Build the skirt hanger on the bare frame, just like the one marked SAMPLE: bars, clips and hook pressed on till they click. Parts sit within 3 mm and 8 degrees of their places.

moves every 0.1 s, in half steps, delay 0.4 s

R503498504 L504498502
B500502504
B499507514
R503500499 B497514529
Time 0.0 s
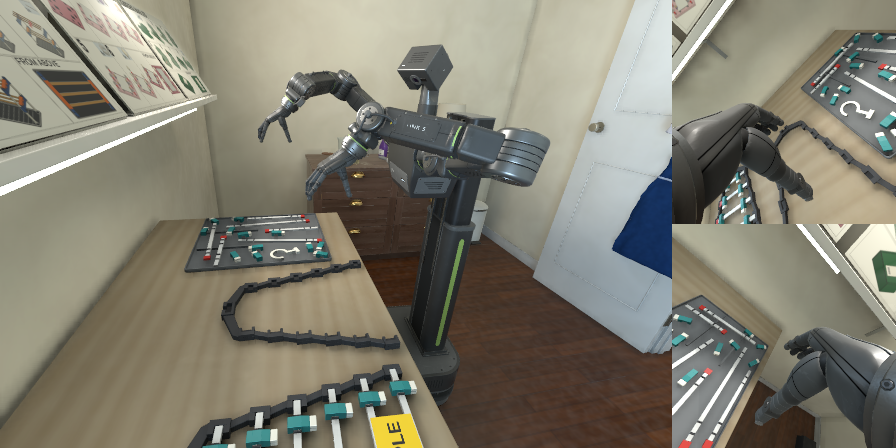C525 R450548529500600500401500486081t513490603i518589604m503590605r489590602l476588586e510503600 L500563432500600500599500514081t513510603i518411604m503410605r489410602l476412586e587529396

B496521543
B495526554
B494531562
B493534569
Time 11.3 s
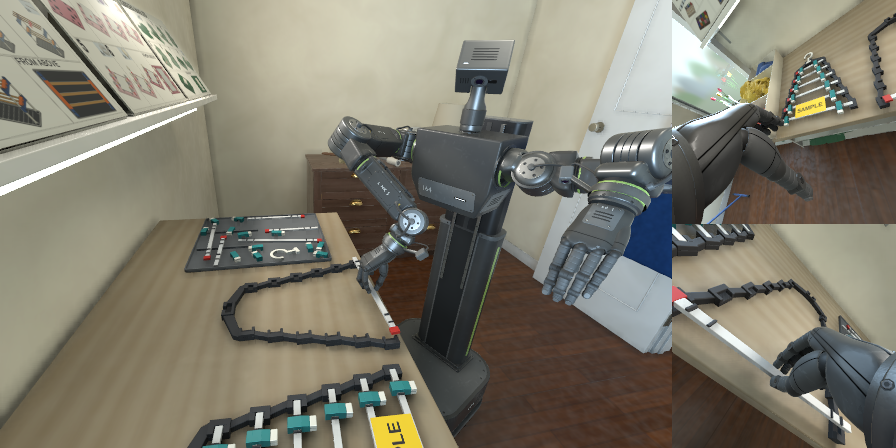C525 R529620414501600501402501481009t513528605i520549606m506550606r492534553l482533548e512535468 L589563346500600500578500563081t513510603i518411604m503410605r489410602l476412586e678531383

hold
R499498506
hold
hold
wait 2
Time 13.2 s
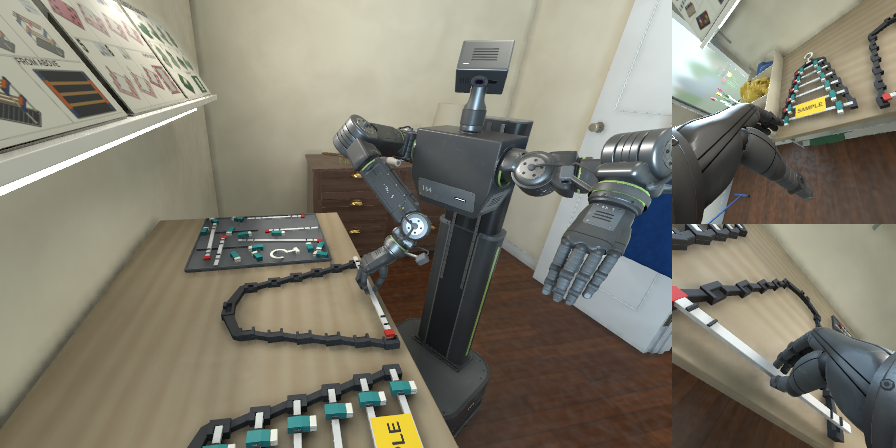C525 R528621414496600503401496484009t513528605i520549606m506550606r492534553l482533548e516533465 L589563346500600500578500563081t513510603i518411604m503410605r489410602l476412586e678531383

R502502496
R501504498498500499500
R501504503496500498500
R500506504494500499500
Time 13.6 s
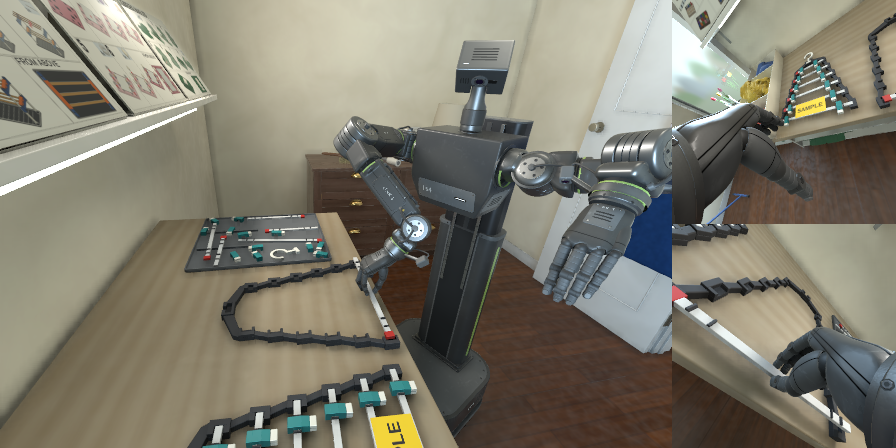C525 R528622414496600503401496485009t513528605i520549606m506550606r492534553l482533548e516534465 L589563346500600500578500563081t513510603i518411604m503410605r489410602l476412586e678531383

R500504504t501503499i500498499m499499499
R500504504t500501500i500499500m500499500
Rt500499500i500501500m500501500
Rt500499500i500502500m500502500
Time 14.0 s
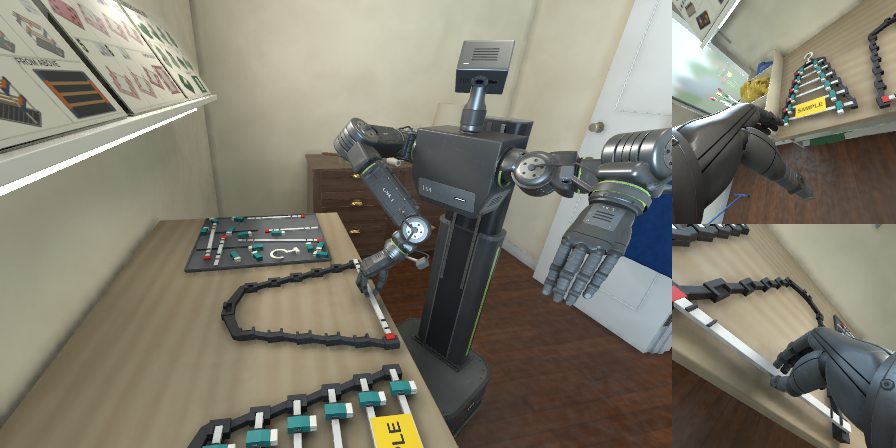C525 R528623413496600502401497485009t513528605i520549606m506550606r492534553l482533548e516535464 L589563346500600500578500563081t513510603i518411604m503410605r489410602l476412586e678531383

Rt500498500i500502500m500502500
Rt500498500i500503500m500503500
Rt500496500i500506500m500505500
Rt500497500i500504500m500504500r500500501l500500501
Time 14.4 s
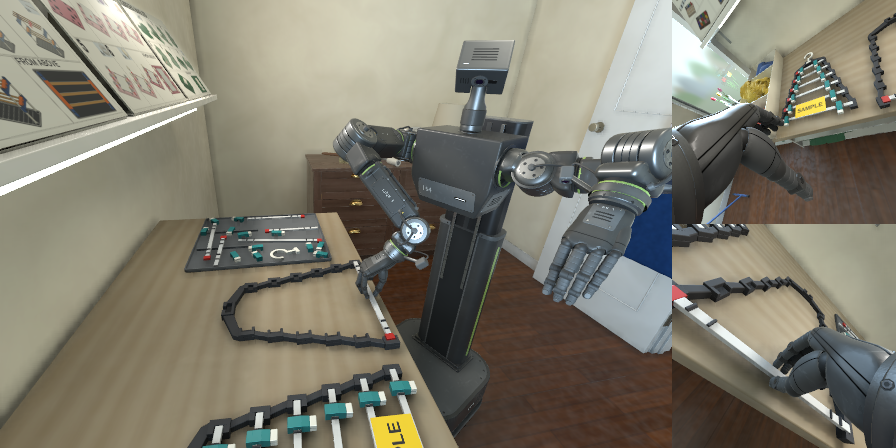C525 R528624413496600501401496485011t513527605i520550606m506550606r492534553l482533548e516536465 L589563346500600500578500563081t513510603i518411604m503410605r489410602l476412586e678531383

Rt500499500m500502500
Rr500500502
Rl500500502
Ri500500499
hold
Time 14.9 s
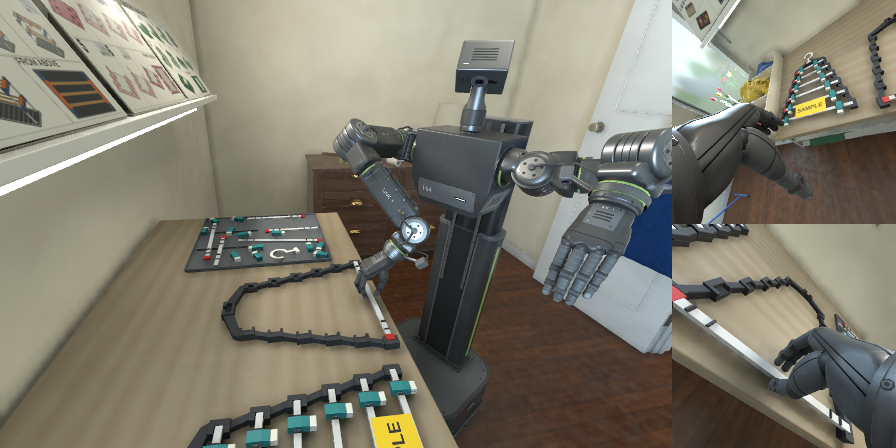C525 R528624413496600501401496485019t513523605i520555606m506555606r492534553l482533548e516536465 L589563346500600500578500563081t513510603i518411604m503410605r489410602l476412586e678531383

Rr500499500
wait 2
R501492503
R501488503498500499500
R499484502499500497500
R496486503
R488490505500500496500e484502514
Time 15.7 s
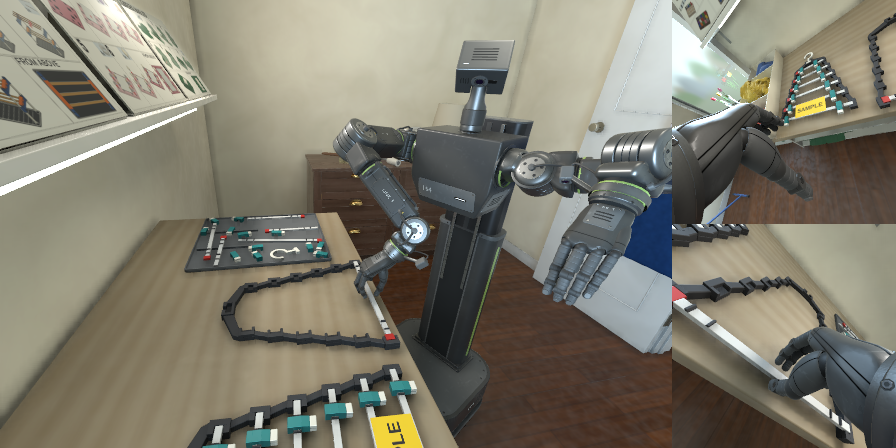C525 R528624413496600501401496485020t513523605i520555605m506556606r492533555l482533550e516536465 L589563346500600500578500563081t513510603i518411604m503410605r489410602l476412586e678531383

R481496506498500495500e476510519
R478500507e476512519
R481502506499500497500
R489508503
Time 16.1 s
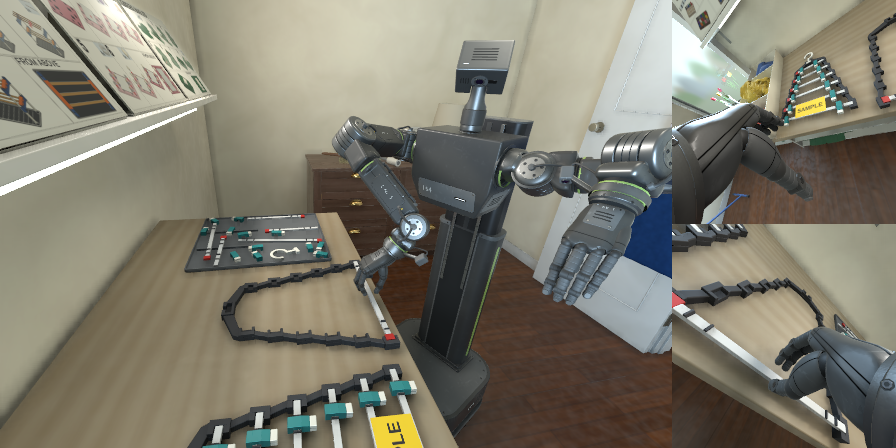C525 R528621414497600500401498485020t513523605i520555605m506556606r492533555l482533550e515534466 L589563346500600500578500563081t513510603i518411604m503410605r489410602l476412586e678531383

R496516503
R499522502
R501526503e496528500
R498528504t500499500
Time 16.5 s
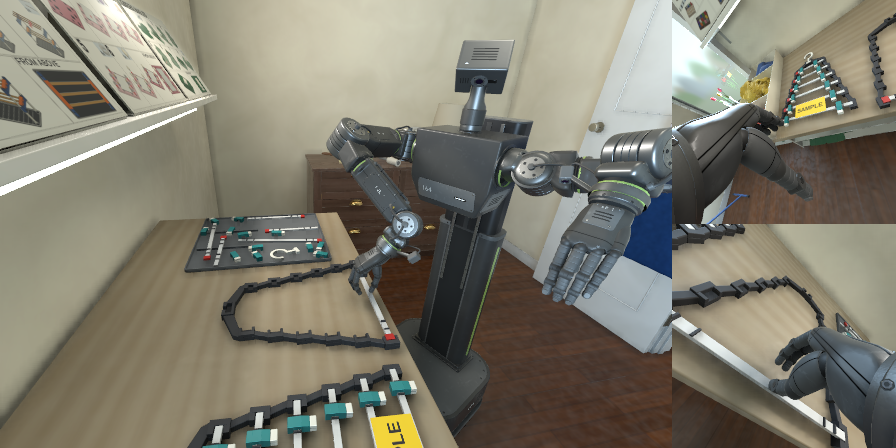C525 R525622414500600500401500485020t513523605i520555605m506556606r492533555l482533550e511536469 L589563346500600500578500563081t513510603i518411604m503410605r489410602l476412586e678531383

hold
R496526503
R496526503t500497501
hold
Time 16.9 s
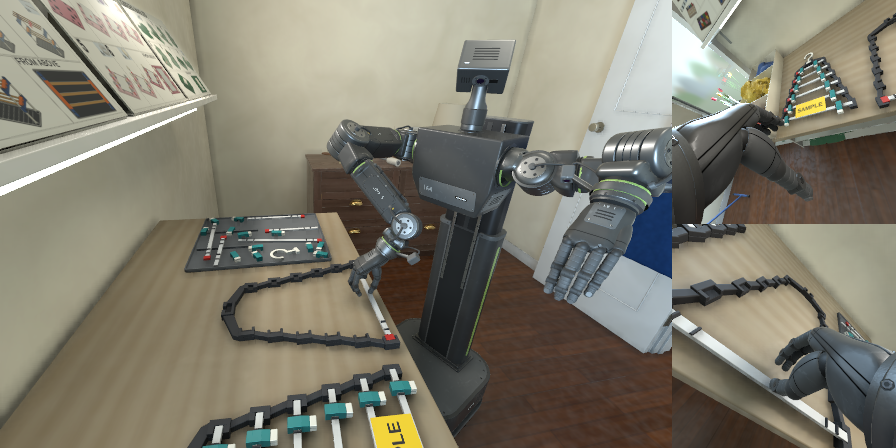C525 R525623414500600499401500485018t512525604i520555605m506556606r492533555l482533550e510537469 L590563347500600500578500563081t513510603i518411604m503410605r489410602l476412586e678531383

R496524503
R496516503t501497502
R496506503t501496502
R496496503e507488495
R498490504e510478494
R500488504
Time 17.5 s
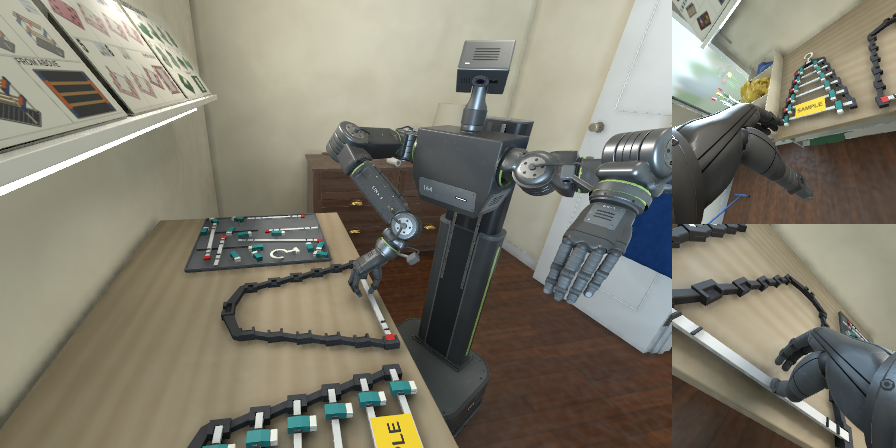C525 R525623414501600499401501485018t512525603i520555605m506556606r492533555l482533550e510539470 L590563347500600500578500563081t513510603i518411604m503410605r489410602l476412586e678531383

Rt501500500
R503494504t500502500
Rt500502499
hold
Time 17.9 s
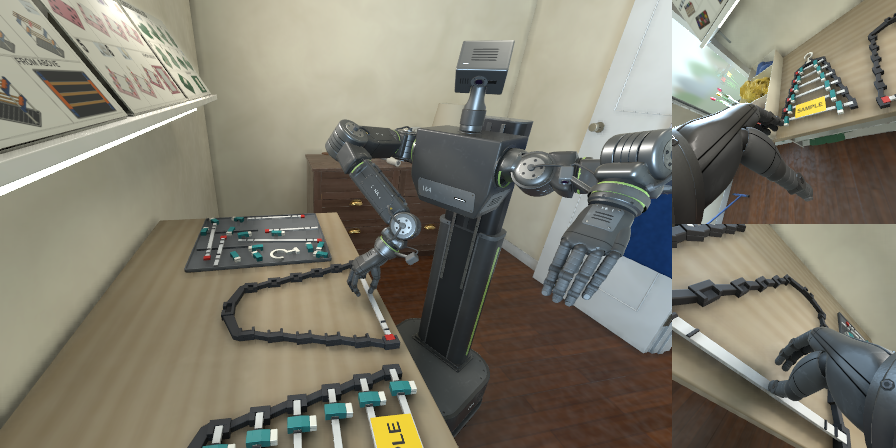C525 R524622414501600500401501485021t513522605i520555605m506556606r492533555l482533550e510537469 L589563346500600500578500563081t513510603i518411604m503410605r489410602l476412586e678531383

hold
hold
R501494503t499499500i500501500
R500486504
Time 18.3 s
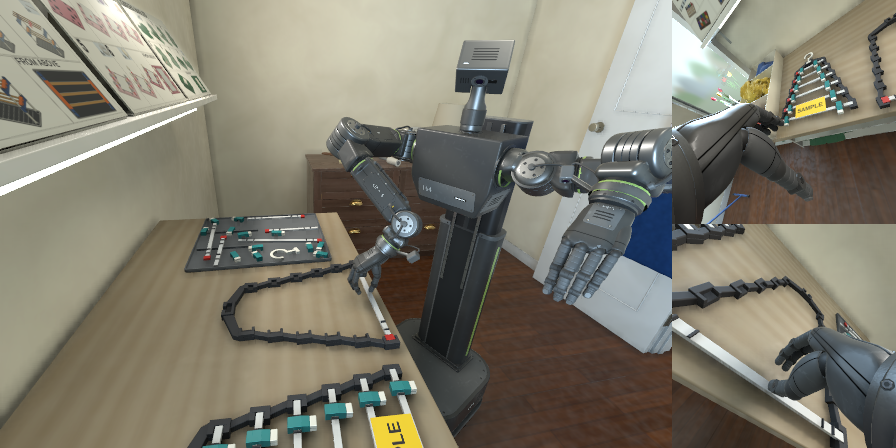C525 R524621414500600500401500485020t513523605i520555605m506556606r492533555l482533550e511536469 L589563346500600500578500563081t513510603i518411604m503410605r489410602l476412586e678531383

R493472512500496500500e500468509
R485464524500490500500e496446520
R470468548500482500500e479442543
R454480573500474500500e455456571
R437490598500464500500e433472605
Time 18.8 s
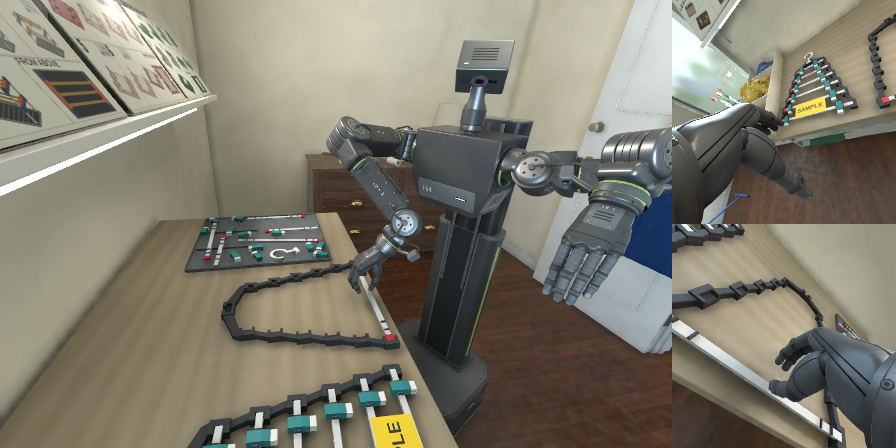C525 R524620414500600500401500485021t512523604i520556605m506556606r492533555l482533550e511535469 L589563346500600500578500563081t513510603i518411604m503410605r489410602l476412586e678531383

R428496616500458500500e429476630
R423500624501454498500e422498665
R424500627501452498500e423530701
R423500629501452498500e439560735
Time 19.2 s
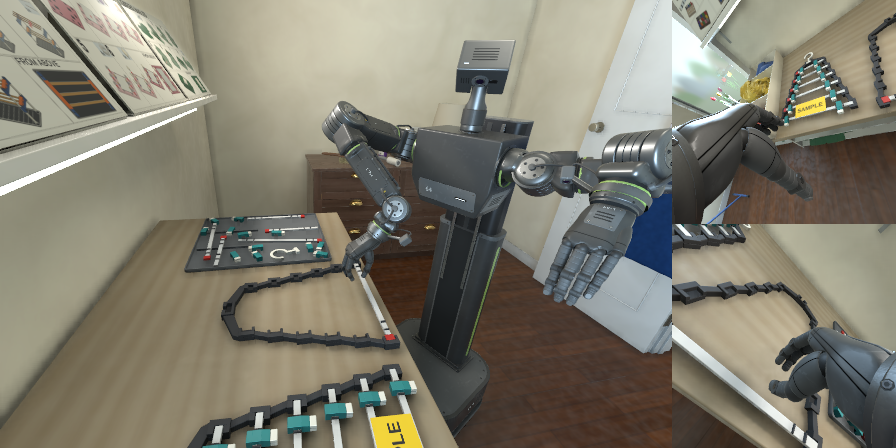C525 R518615423500600500404500473021t512523604i520556605m506556606r492533555l482533550e507526476 L589563346500600500578500563081t513510603i518411604m503410605r489410602l476412586e678531383

R422500631500452500500e473578753
R421500628499454502500e511586753 Le500498500
R423500624499454502500e547584733
R427500617499458502500e569576695
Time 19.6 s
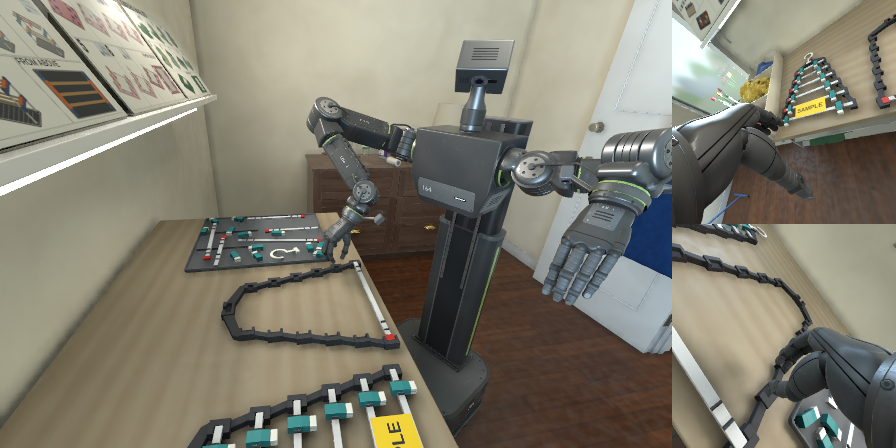C525 R505615444501600500416501446021t512523604i520556605m506556606r492533555l482533550e493525504 L589563346500600500578500563081t513510603i518411604m503410605r489410602l476412586e678531383

R432500607499460502500e576560656
R437500598500464500500e573544615
R440498593502466501500e566530589
R442498592502466501500
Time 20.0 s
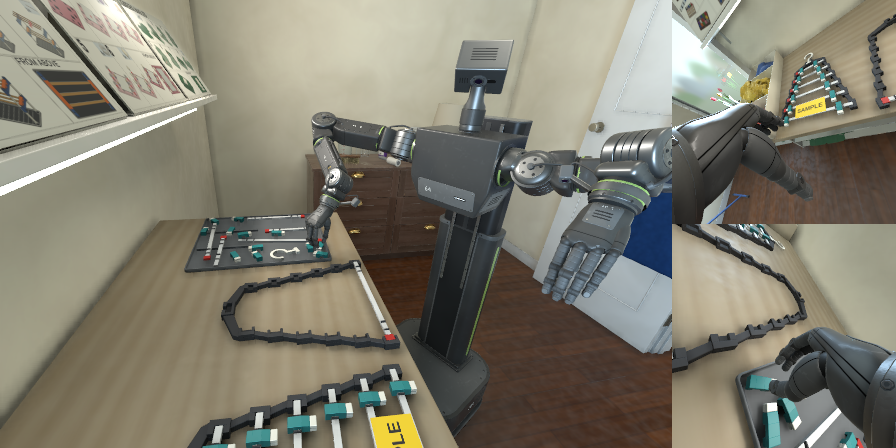C525 R491615466501600500435501424021t512523604i520556605m506556606r492533555l482533550e493539548 L589563346500600500578500563081t513510603i518411604m503410605r489410602l476412586e679531383

R442498592501464503500
R441498595499462502500
R436500600499460502500
R430500610500458500500
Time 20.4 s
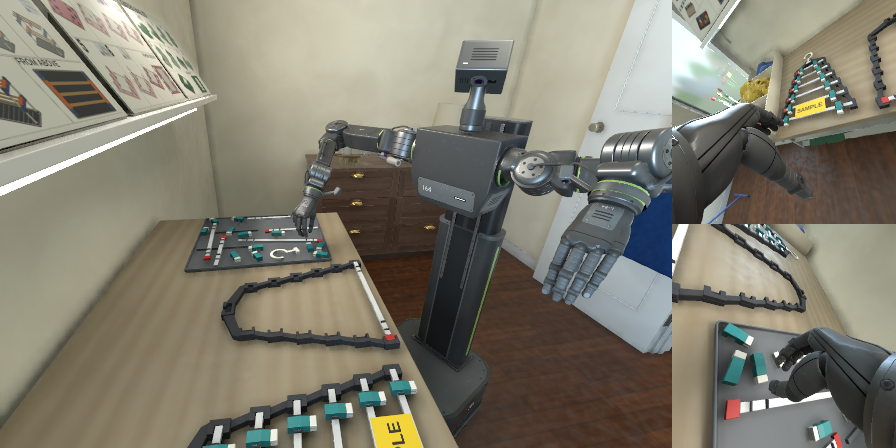C525 R480615484501600500453501412021t512523604i520556605m506556606r492533555l482533550e506548572 L589563346500600500578500563081t513510603i518411604m503410605r489410602l476412586e678531383

R427500617500454500500
R424498623500452500500
R422498622499450502500
R429498612499454502500
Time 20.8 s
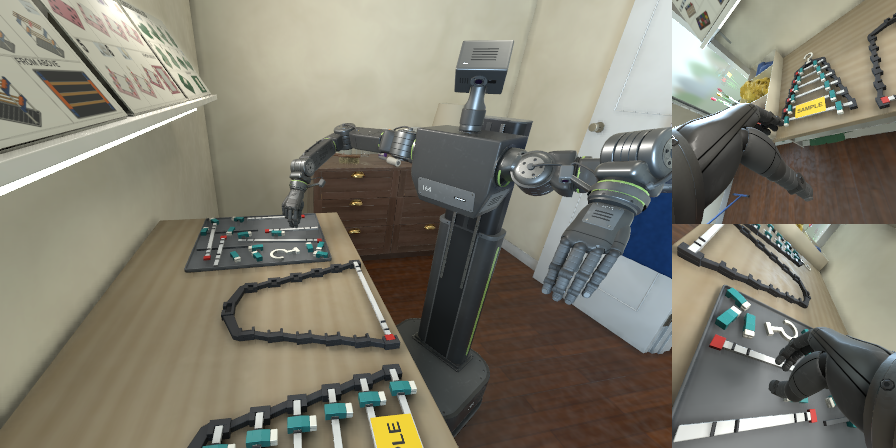C525 R469615501501600500474500403021t512523604i520556605m506556606r492533555l482533550e514551581 L589563346500600500578500563081t513510603i518411604m503410605r489410602l476412586e678531383

R440502597502460501500
R454512573502470501500
R469520549502480501500
R484520526502488501500
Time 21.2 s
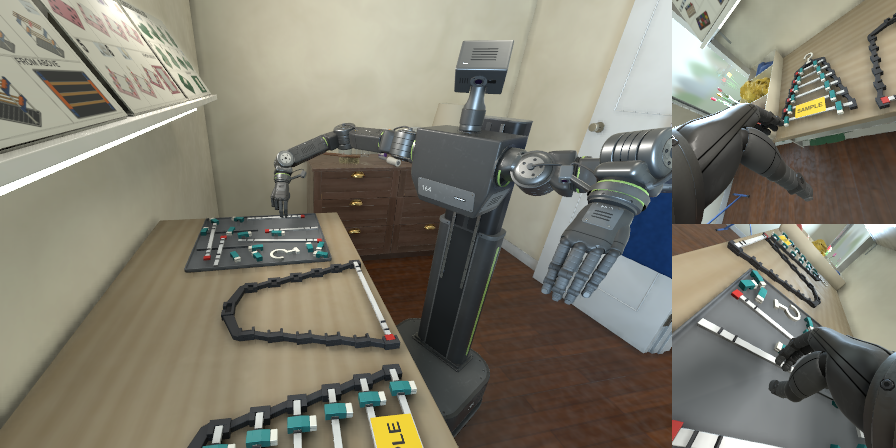C525 R455615523501600499502499400021t512523604i520556605m506556606r492533555l482533550e514551581 L589563346500600500578500563081t513510603i518411604m503410605r489410602l476412586e678531383

R494516511
R501508503
hold
hold
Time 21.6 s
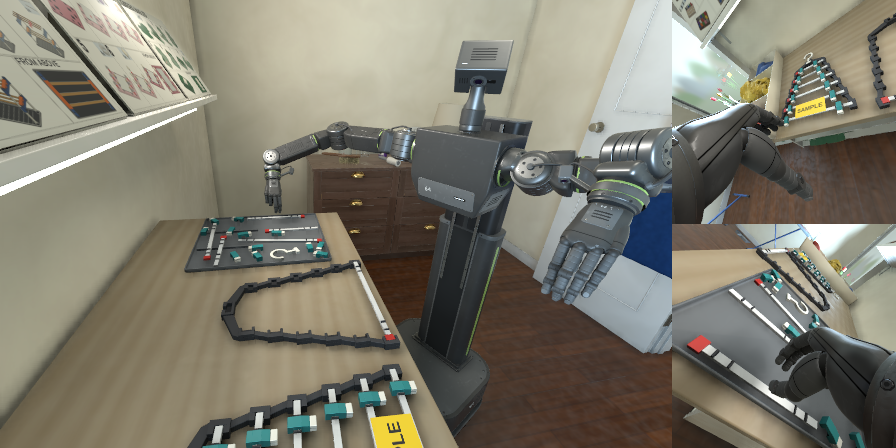C525 R447617535500600499519499402021t512523604i520556605m506556606r492533555l482533550e508550574 L589563346500600500578500563081t513510603i518411604m503410605r489410602l476412586e678531383

hold
hold
hold
R504500497
hold
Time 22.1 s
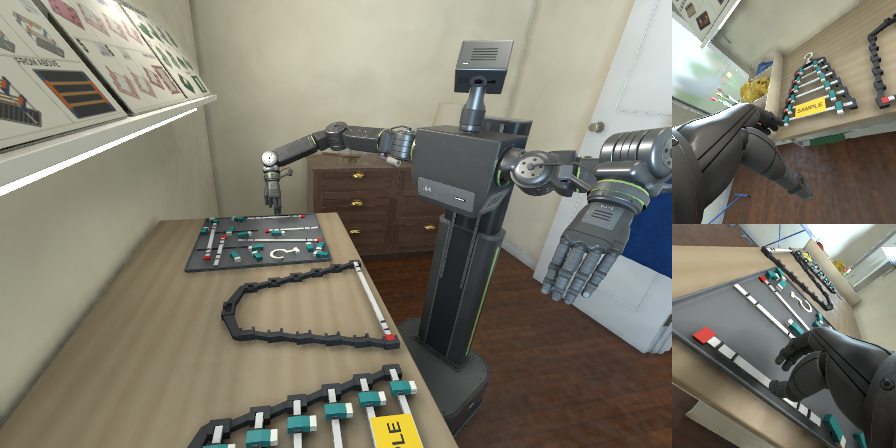C525 R446619536500600500521500402021t512523604i520556605m506556606r492533555l482533550e506550572 L589563346500600500578500563081t513510603i518411604m503410605r489410602l476412586e678531383

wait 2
R504502500
R504508500
R504518500
R503528499
R502526501
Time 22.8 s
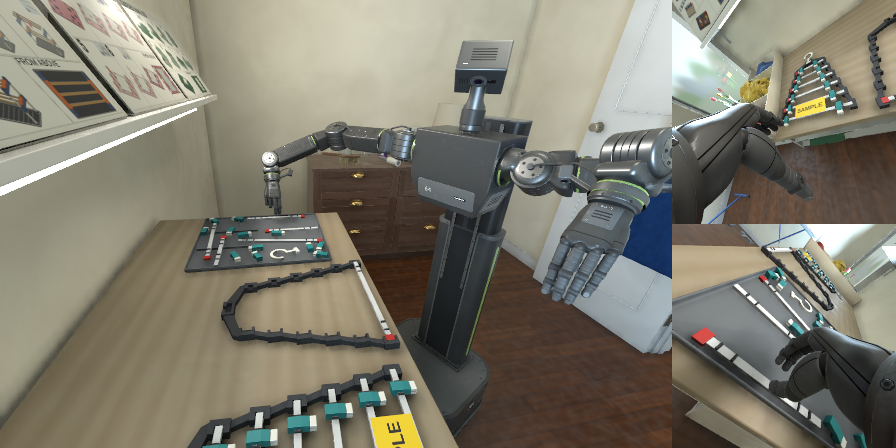C525 R447619536500600500521500402021t512523604i520556605m506556606r492533555l482533550e506550573 L589563346500600500578500563081t513510603i518411604m503410605r489410602l476412586e678531383

R502518501502500501500
hold
hold
R502498496
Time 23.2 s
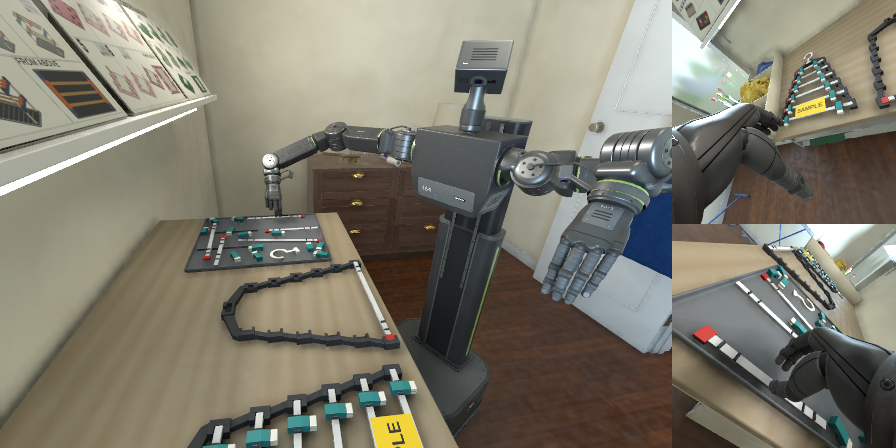C525 R447622536500600500521500402021t512523604i520556605m506556606r492533555l482533550e505550572 L589563346500600500578500563081t513510603i518411604m503410605r489410602l476412586e678531383

R502498492t501500500
R504500488
R504500488
R504498488
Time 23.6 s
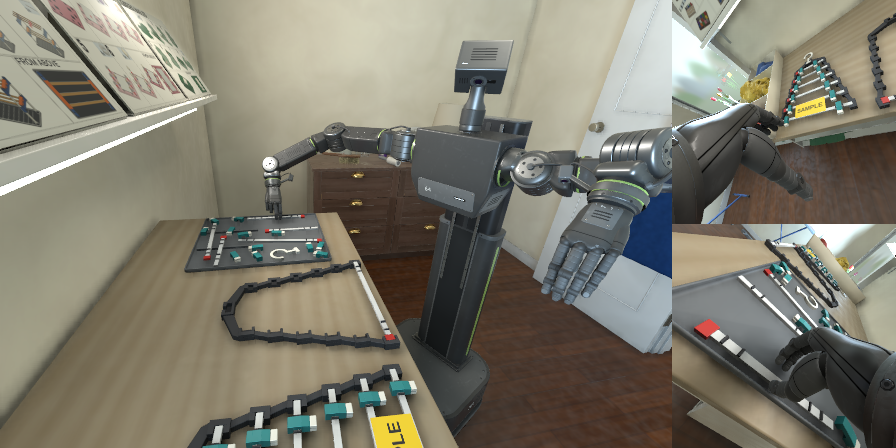C525 R447625536500600501521501402021t512523604i520556605m506556606r492533555l482533550e505551571 L589563346500600500578500563081t513510603i518411604m503410605r489410602l476412586e678531383

R504498488t500502500
R504500488
R506498489t500502500
R504496493t500503500
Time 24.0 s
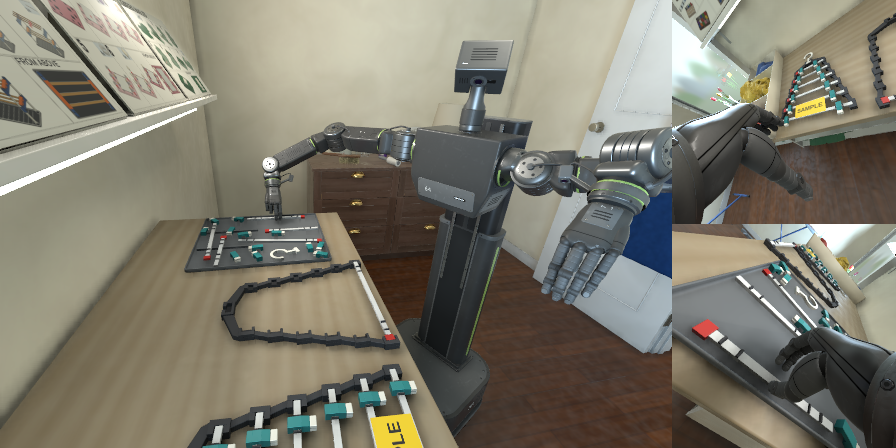C525 R447625534500600501521501402022t513521604i520556605m506556606r492533555l482533550e505551571 L589563346500600500578500563081t513510603i518411604m503410605r489410602l476412586e678531383

R503490499
R501482507
R499474515t500501500m500501500
R499476515t500499500
